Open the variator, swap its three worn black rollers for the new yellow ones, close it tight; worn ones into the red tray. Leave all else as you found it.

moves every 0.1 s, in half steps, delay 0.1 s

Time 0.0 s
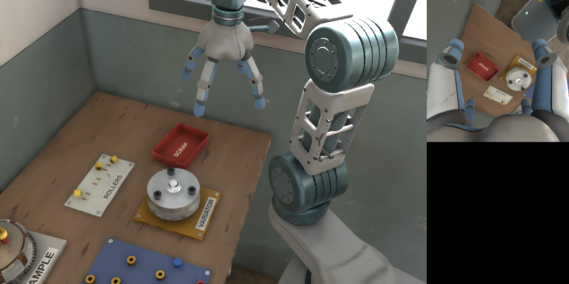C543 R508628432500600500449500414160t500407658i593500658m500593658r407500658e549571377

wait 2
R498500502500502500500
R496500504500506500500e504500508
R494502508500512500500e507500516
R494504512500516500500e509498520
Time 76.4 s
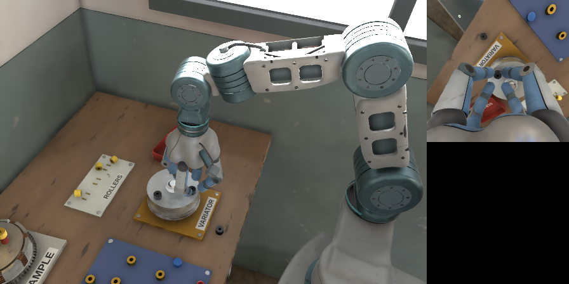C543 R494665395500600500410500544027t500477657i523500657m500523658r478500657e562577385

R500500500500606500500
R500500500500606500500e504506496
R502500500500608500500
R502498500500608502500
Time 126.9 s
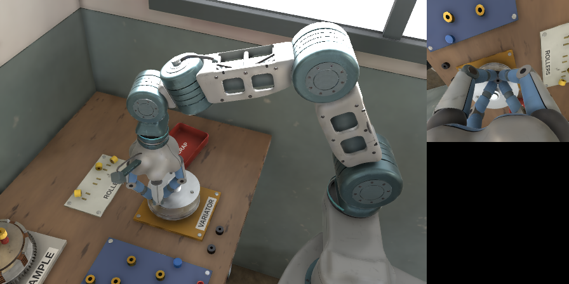C543 R476670391500600500464500593012t500484656i516500656m500515656r485500656e544581386

R500498500500392500500
R500498500500392500500
R500498500500392500500
R500498500500392500500
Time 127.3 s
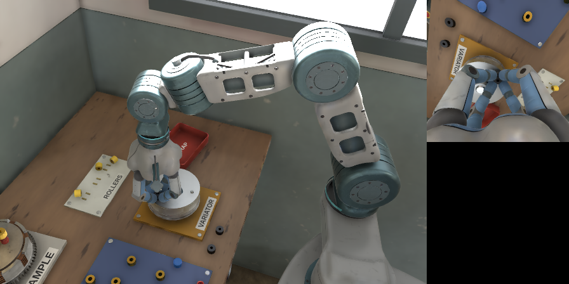C543 R476670391500600500409500541012t500484656i516500656m500515656r485500656e544581386

R500498500500394500500e498504500
R500498500500394500500
R500498500500392500500
R500498500500392498500
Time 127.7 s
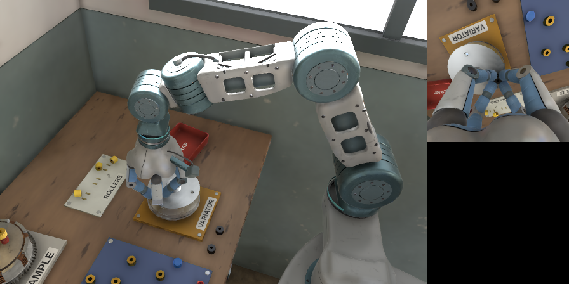C543 R476670391500600500403500476012t500484656i516500656m500515656r485500656e544581386

R500498500500392500500
R500498500500392500500
R500498500502392500500e504504496
R500498500502392500500
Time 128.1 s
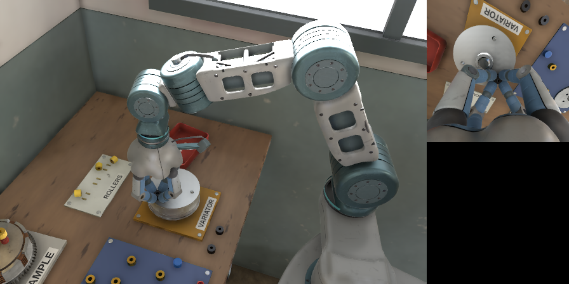C543 R475670391500600500448500415012t500484656i516500656m500515656r485500656e543580386

R500498500500392500500
R500498500500392500500
R500498500500394500500
R500498500500394500500
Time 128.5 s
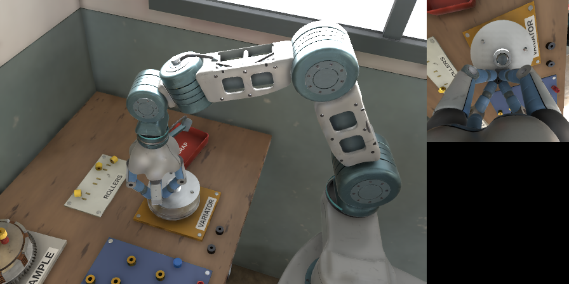C543 R476670391500600500523500403012t500484656i516500656m500515656r485500656e543581386

R500498500500392500500
R500498500500392500500e506506498
R500498500500392500500
R500498500500416500500
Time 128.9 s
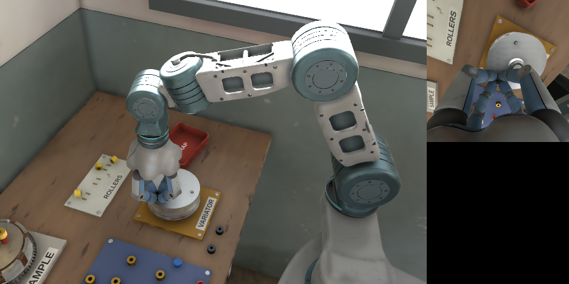C543 R476670391500600500584500446012t500484656i516500656m500515656r485500656e543581386

R500498500500456500500
hold
Rt500509495i483500490m500483490r517500490
Rt500508496i485500492m500485492r515500492
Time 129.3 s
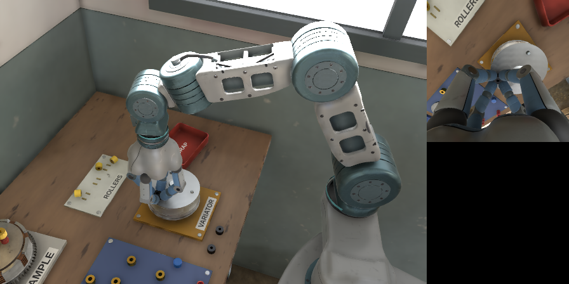C543 R476670391500600500596499472012t500484656i516500656m500515656r485500656e543581386

Rt500505498i490500495m500489495r511500495
Rt500502499i496500498m500496498r504500498
R500498500500502502500t500499500i501500500m500501500r499500500
R500496500500504500500t500498500i502500500m500502500r498500500
R500494500500512500500
R500494500500546500500
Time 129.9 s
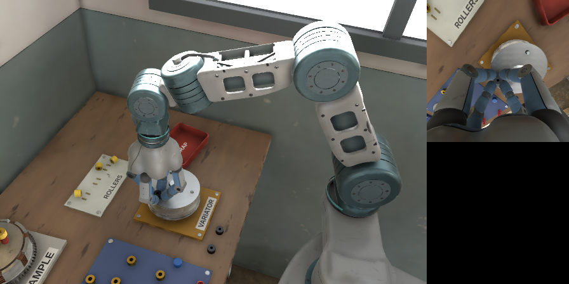C543 R476669391500600500595500470017t500482656i518500657m500518657r482500657e544581386

R500496500500582500500t500501499
R500498500500602500500t500501500
R500498500500608500500t500499500i502500500m500502500r498500500
R500498500500608500500t500498501r497500500
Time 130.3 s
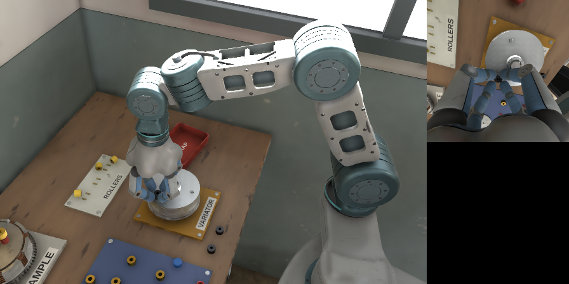C543 R475669391500600500563500423017t500482656i518500657m500518657r482500657e544580386

R500500500500608500500t500497501m500502500
R500500500500608500500i501500501e502506498
R500500500500608500500i501500501m500501501
R502500500498606500500
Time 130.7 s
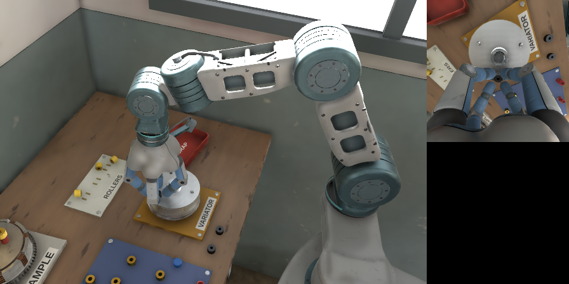C543 R475668391500600500490500400021t500480657i520500657m500520657r479500657e544580386

R500500500498606500500
R500500502500608500500m500501500
R500500500500608500500
R498500500500608500500
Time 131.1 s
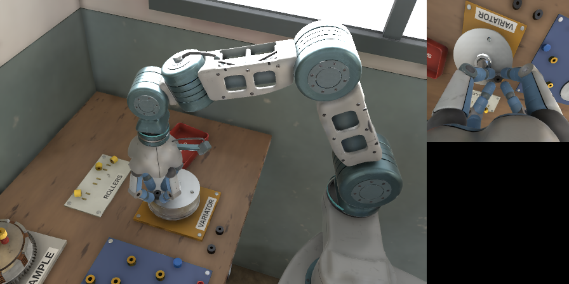C543 R476669391500600500424500435022t500480657i521500658m500521658r479500657e544580386

R500500500500606500500e498504500
R500500500498606500500
R500500500498608500500
R500498500500608500500
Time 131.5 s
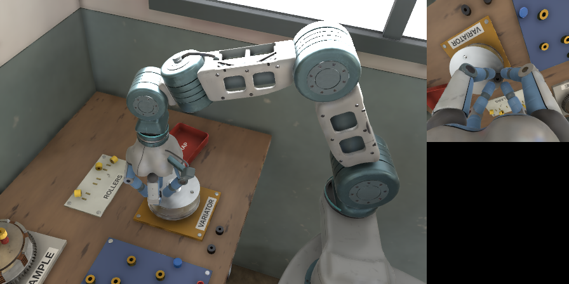C543 R475669391500600500401500516023t500480657i521500658m500521658r479500657e544581386

R502500500500608500500e502506498
R500500500500608500500
R502500500500608500500
R498500500500606500500
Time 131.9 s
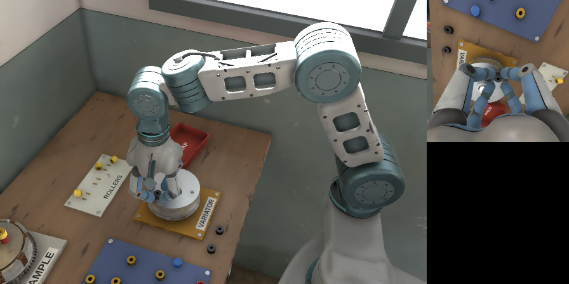C543 R476668391500600500434500575023t500480657i521500658m500521658r479500657e544581386

R500500500500606500500
R500502500500608502500
R500504500500608502500
R500504500500608500500e500506500
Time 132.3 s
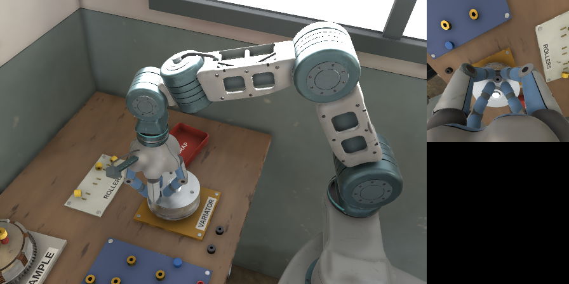C543 R475669391500600500514500599023t500480657i521500658m500521658r479500657e544581386

R500504500500600500500
R500502500500564500500
hold
R502500500500504500500
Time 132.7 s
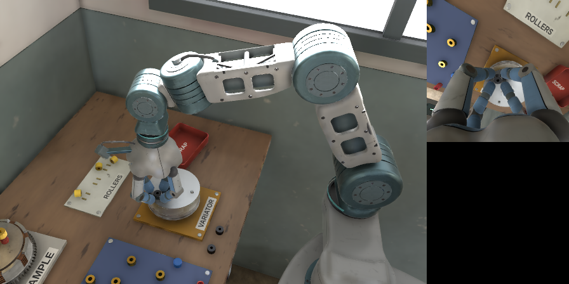C543 R475669391500600500558500581022t500480657i521500658m500521657r479500657e544582386

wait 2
R500502500t500504501i495500500m500496501r504500501
R500504500500498500500
R500504500500496500500t500504500i495500500m500495500r504500500
R500502500500488500500i498500499m500497499r502500499
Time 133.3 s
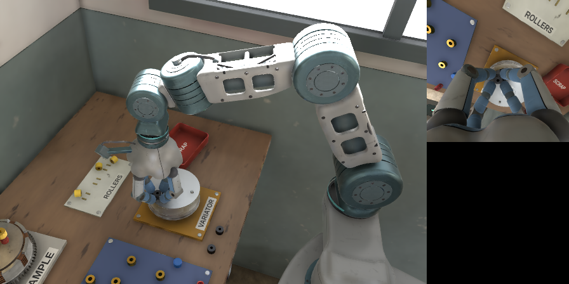C543 R476670391500600500558500582017t500482658i518500658m500518658r481500658e544582386

R500500500500454500500t500506496i490500494m500489494r510500494
R500500500500416500500t500512493i481500489m500481489r518500490
R500500500500396500500t500515491i477500486m500477486r522500487
R500498500500394500500t500514493i479500488e502506498
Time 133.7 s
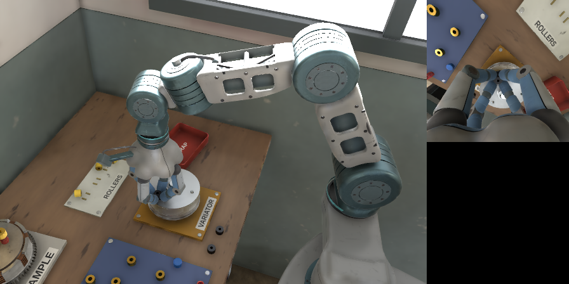C543 R476670391500600500530500596013t500484657i516500657m500516657r484500656e544581386

R500498500500394500500t500513493m500479487r520500488
R500498500500392500500
R500498500500392500500
R500498500500392500500
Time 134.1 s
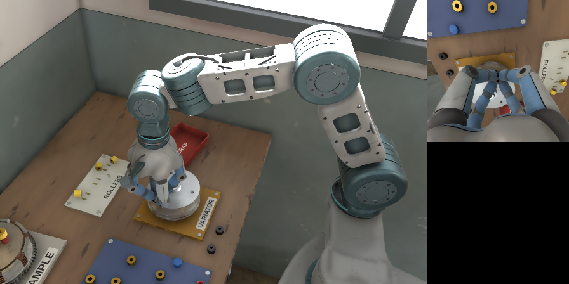C543 R476670391500600500446500584012t500485656i515500656m500516657r484500656e544581386

R500498500500392500500
R500498500500392498500
R500498500500392498500
R500498500500394500500e500504500
